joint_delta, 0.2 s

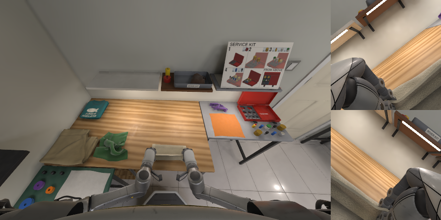R joints 1 35 -69 98 -58 -58 103, 419 -133 48, 42 1 -91, 91 2 42, 0, tips 17 41 135, 26 54 136, 6 54 137, -11 52 132. L joints 3 30 -72 96 -57 -59 99, 422 80 50, 42 -4 -91, -90 8 -43, 0, tips 17 -42 135, 26 -53 135, 6 -52 136, -11 -51 132. Torso joints 920. Base. Head 0 48. Camera 131 0 837, 67 0 -75, 0 -100 0

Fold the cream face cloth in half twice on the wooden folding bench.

R499499500496497502504500t507547473i491474486m499484491r500500500 L498500499496496502504500t507455474i491526485m500515491r500500500 B500500500
